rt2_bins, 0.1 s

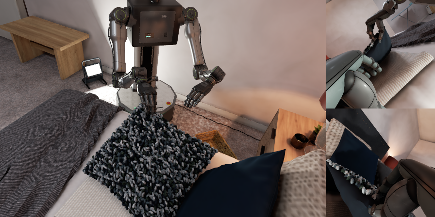R 831 -225 808, 65 2 -76, 76 2 65, 16, tips 22 26 149, 24 51 146, 3 69 153, -14 71 144, -32 103 131. L 719 59 721, 20 -38 -90, -41 81 -43, 100, tips 18 3 148, 25 -115 150, 5 -114 149, -15 -116 145, -33 -116 126. Camera 1625 -523 1572, -69 30 -66, 32 94 10

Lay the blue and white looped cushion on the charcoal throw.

0 128 128 128 128 128 128 252 128 129 128 128 128 128 128 128 128 128 128 128 128 128 128 128 128 128 128 128 128 31 128 128 128 128 128 128 128 128 128 128 128 128 128 128 128
